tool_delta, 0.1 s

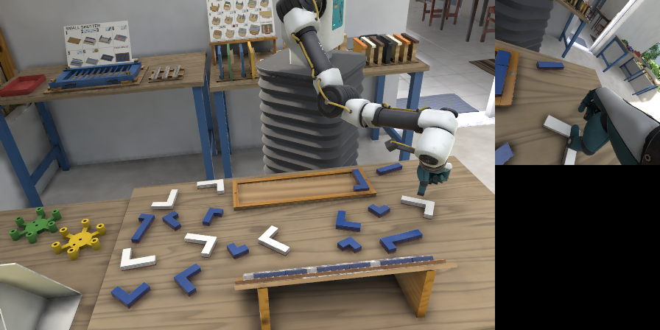R 449 669 901, 0 100 1, 54 -1 84, 16, tips 17 25 106, 17 68 108, 6 43 74, -10 41 66, -22 39 60. Base. Camera 1536, -4 52 85, 100 8 0

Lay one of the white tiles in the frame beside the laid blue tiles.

R497487511501499490501t500499500i500499500m500500500r500500499l500500500 B500500500
